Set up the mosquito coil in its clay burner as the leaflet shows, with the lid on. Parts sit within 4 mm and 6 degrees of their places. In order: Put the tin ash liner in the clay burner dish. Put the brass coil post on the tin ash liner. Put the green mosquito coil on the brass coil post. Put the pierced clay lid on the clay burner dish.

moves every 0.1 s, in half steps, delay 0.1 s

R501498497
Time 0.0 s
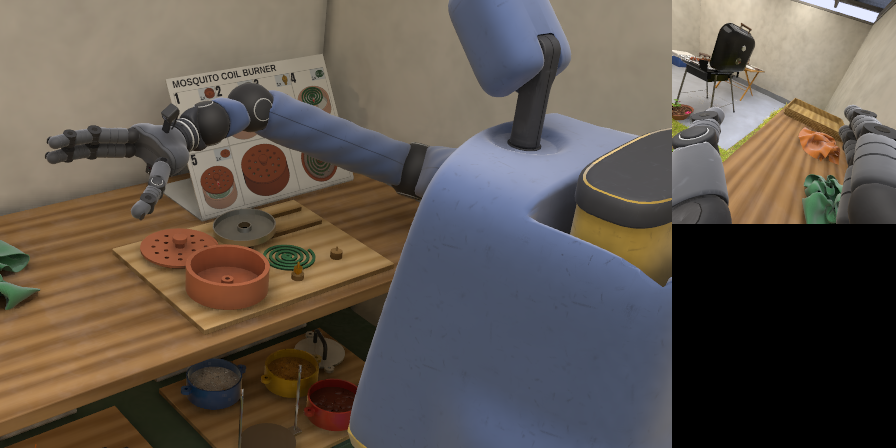C526 R419653587447506416418471550152t500408677i515590678m485590678e557690703

B498503498
B493512492
B486524484
B480535478
R499496490 B476544473
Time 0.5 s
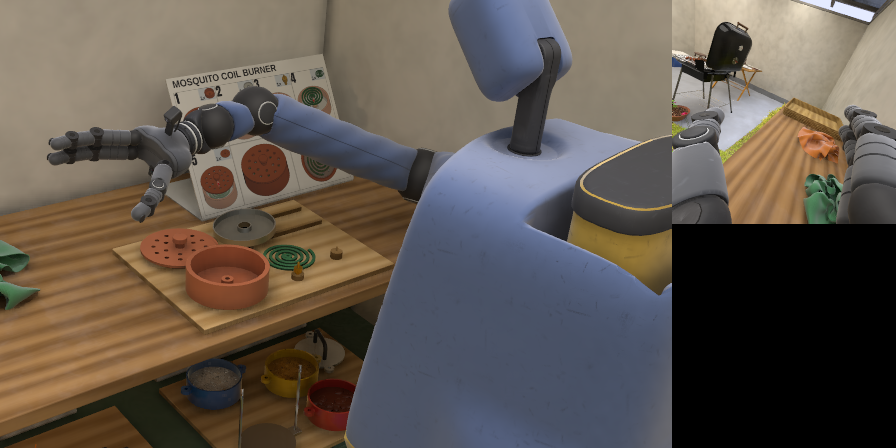C526 R420653584444506417420471552152t500408677i515590678m485590678e560690697

B473550468
B471553466
B470553466
B473549469
B476542473
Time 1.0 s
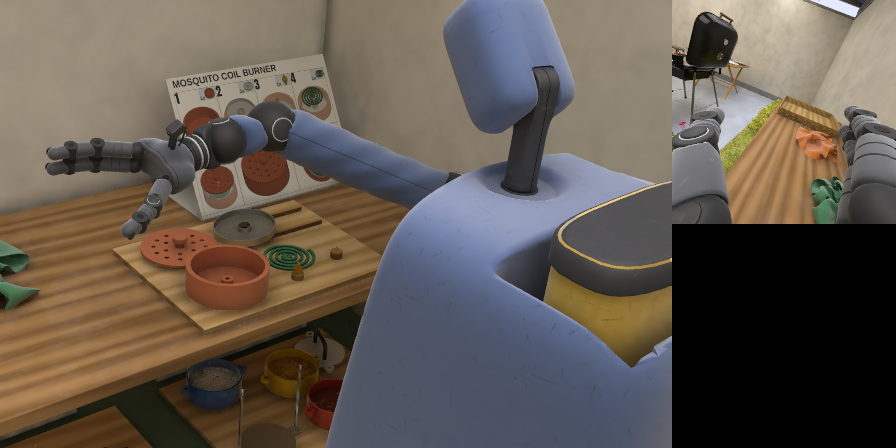C526 R421653571434506425427471562152t500408677i515590678m485590678e576690663

B481533478
B487522486
B494511494
hold
hold
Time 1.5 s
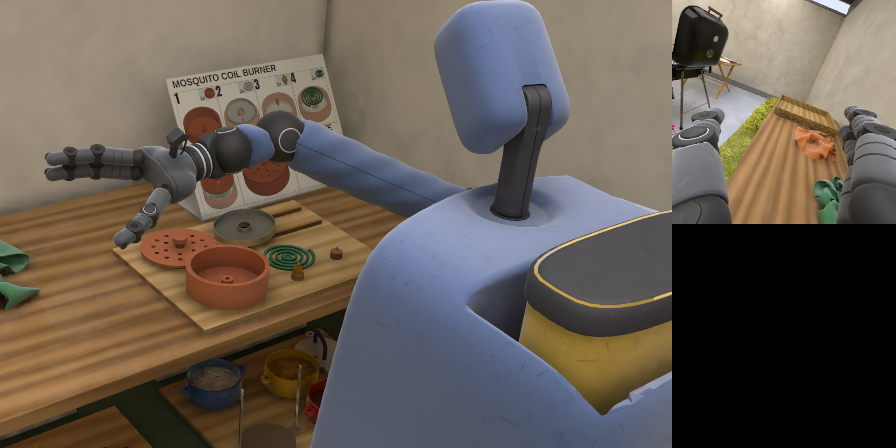C526 R421653567430506429430471566152t500408677i515590678m485590678e580690652

hold
hold
hold
hold
hold
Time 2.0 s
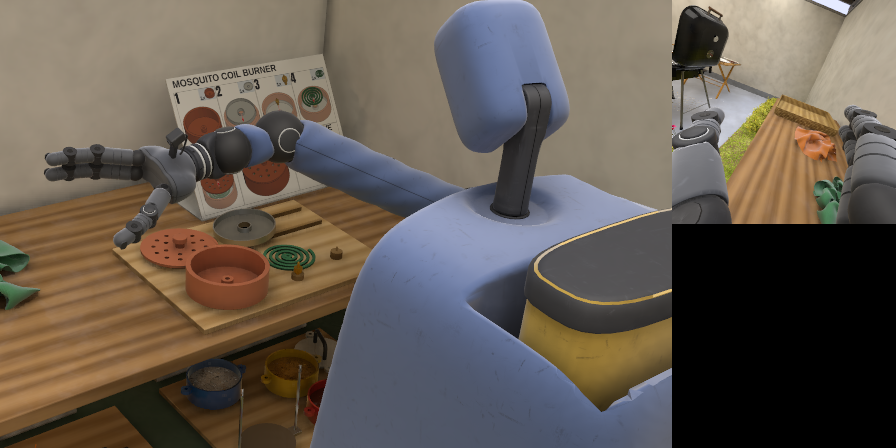C526 R421653567430506429430471566152t500408677i515590678m485590678e580690652

R501500502504496501500t500503500i500497500m500497500
R504500507509492501500t500512500i500489500m500489500
R507502517516488503500i500488500m500488500
R510504524520482504500t500510499i500489499m500489499
R510506530524478503500t500508499i500490499m500490499
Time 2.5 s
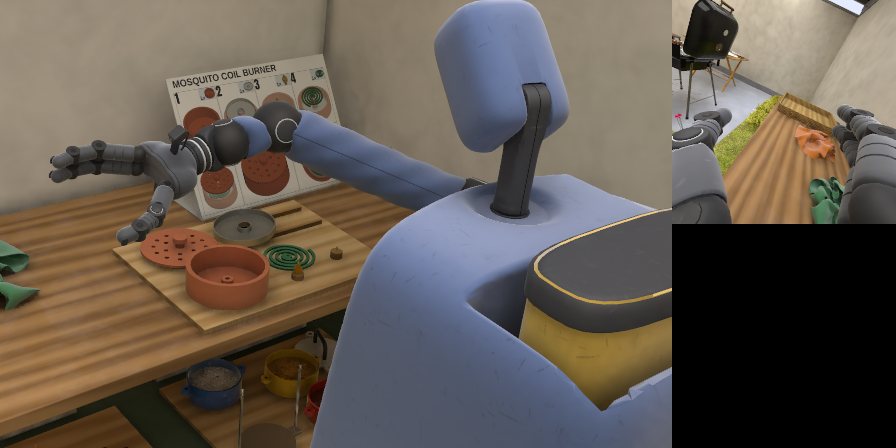C526 R423654571437512423425463556135t500420677i515578678m485578678e580683654

R510506532528476503500t500507500i500489500m500489500
R513506534531474505500t500506500i500488500m500488500
R512506532531474505500t500506500i500488500m500488500
R512506532530474503500t500507500i500488500m500488500
R512506532530474503500t500508500i500488500m500488500
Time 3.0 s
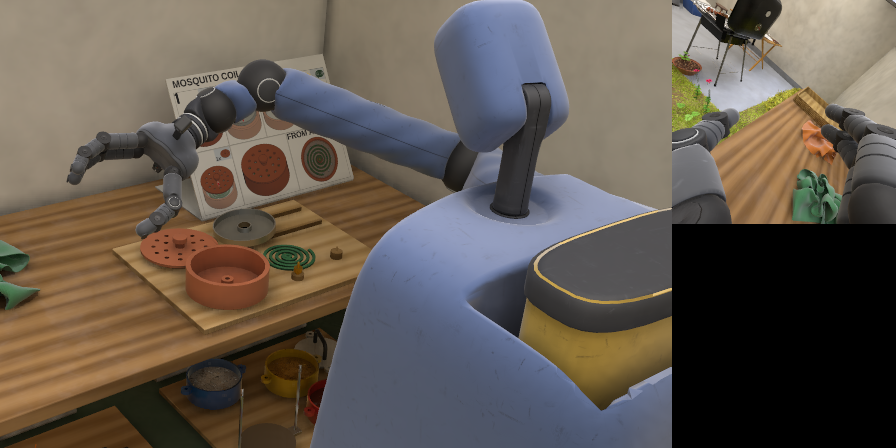C526 R426657579452529417419449529110t500429677i515562678m485562678e576665658

R513506534531474505500t500508500i500488500m500488500
R513506534531476505500t500509500i500488500m500488500e478388503
R513506534530476503500t500509500i500488500m500488500
R514506531530474503500t500510500i500488500m500488500
R514506529533474504500t500510500i500488500m500488500
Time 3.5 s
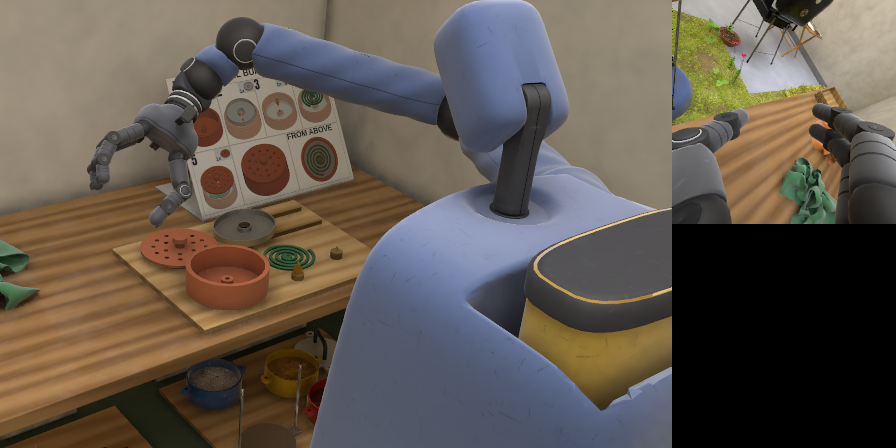C526 R430660589470549418419442495080t500442677i515545678m485545678e570638660

R512506530533474504500t500510500i500488500m500488500
R512506532533474504500t500512500i500488500m500488500
R514506529530476503500t500512500i500488500m500488500
R514506529530476503500t500512500i500488500m500488500
R514508531533474504500t500512500i500488500m500488500
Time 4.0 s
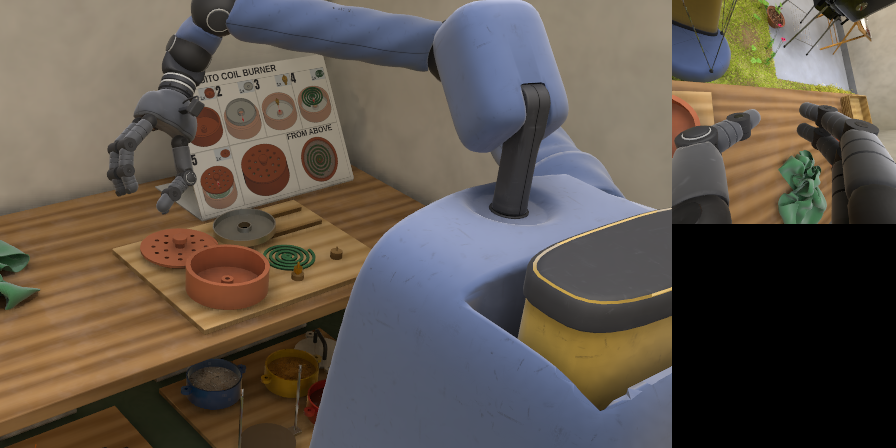C526 R435663599485569429427444461047t500459677i515528678m485528678e563611655

R514508529533474504500t500512500i500495500m500495500e469394457
R513508527533474504500t500512500i500495500m500495500e473386450
R514506529533474504500t500512500i500496500m500496500e476398451
R514506529531476505500t500503500i500499500m500499500e478422457
R514508531531476505500t500503499i500495499m500495499
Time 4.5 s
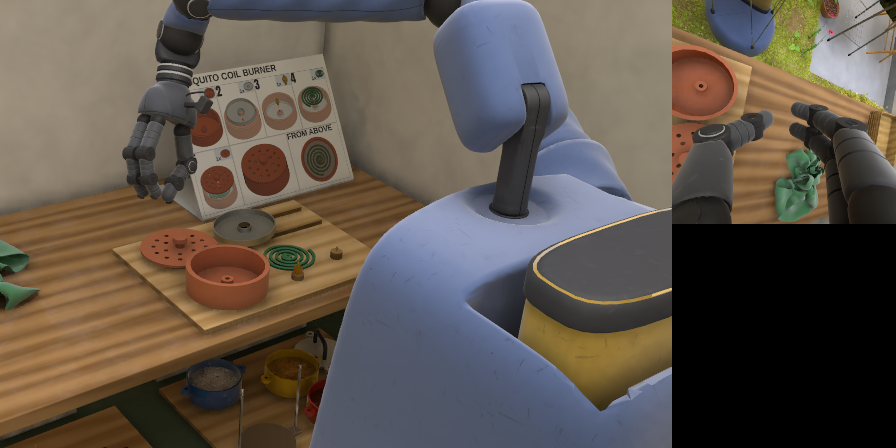C526 R439666609495586449443456431019t500476677i515518678m485518678e556584644

R516510529531476505500t500504500i500499500m500499500
R516508529531474505500t500504499i500498499m500498499
R515508527531474505500t500507498i500496499m500496499
R515508527531476505500t500503500i500501500m500501500
R516506529531476505500t500502500i500499500m500499500
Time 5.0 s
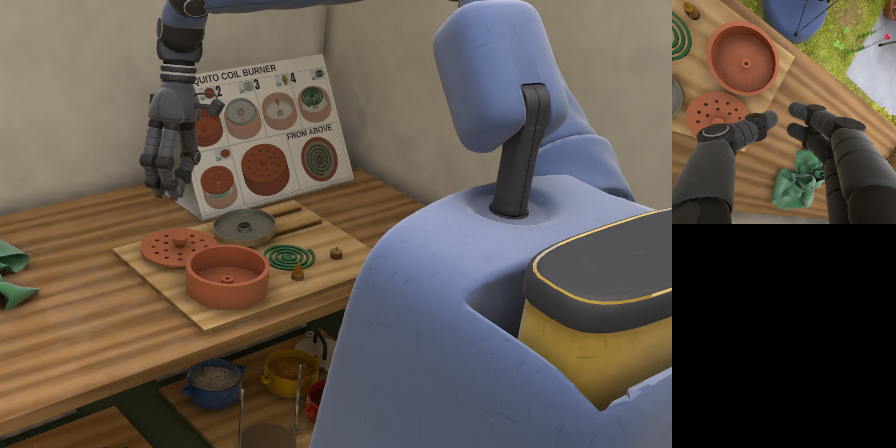C526 R443670619500597476466477409009t500482675i515514677m485514677e555567634

R516508529531476505500t500504499i500497499m500497499
R516508529531476505500t500499500i500501500m500501500
R516510529531474505500t500499501i500502501m500502501
R515510527529474505500e508486493
R516510529529476505500e512490498
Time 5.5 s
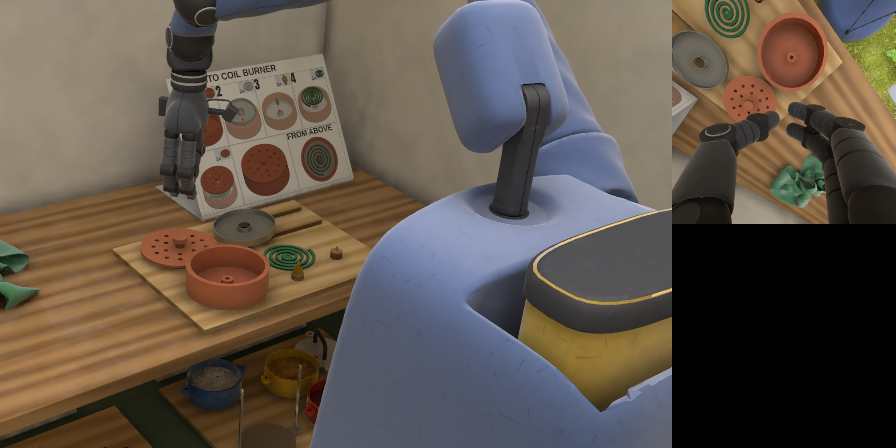C526 R447673628498600500488500401010t500482676i515515678m485515678e556560630

R517510528531476505500
R517510528531476505500
R517512526529474505500
R515512527529476505500
R516514529529476505500
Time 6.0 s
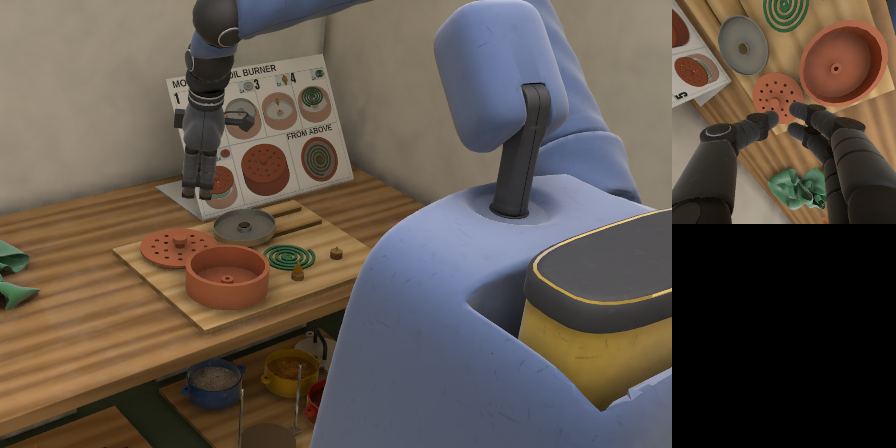C526 R451677637490596526510527404012t500482677i515516678m485516678e561556629

R517516528530474507500
R517518528527476506500e520498504
R521524539514484498500
R524530553497490490500
R528542567482496483500
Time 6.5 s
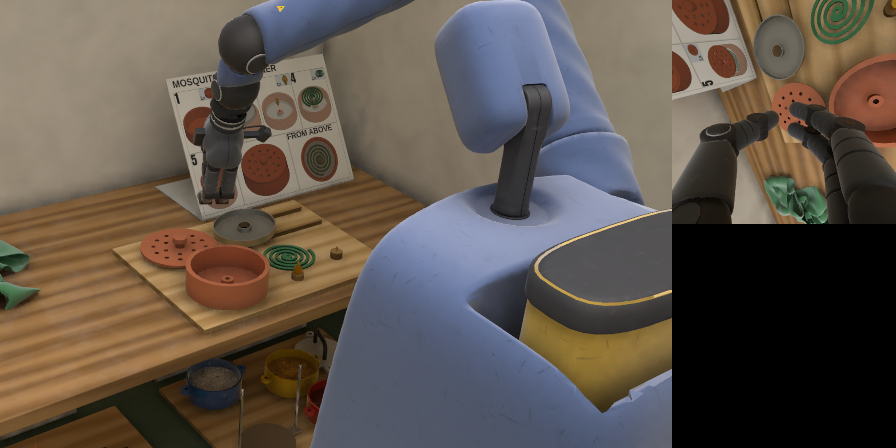C526 R456683647482590541527544415012t500482677i515516678m485516678e566554629

R529548570474500479500e505566549
R527552571469502476500e496592560
R528554567469504476500e482588548
R522548556475504481500
R519536544482502483500
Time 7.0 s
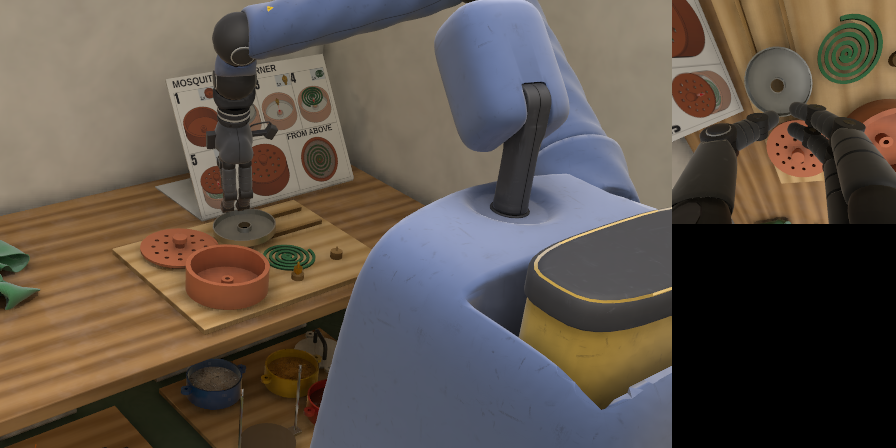C526 R465699668502599514533512406012t500482677i515516678m485516678e565575642

R514522529487500487500
R507514517493500492500
R505504509
R501500502500500500500
hold
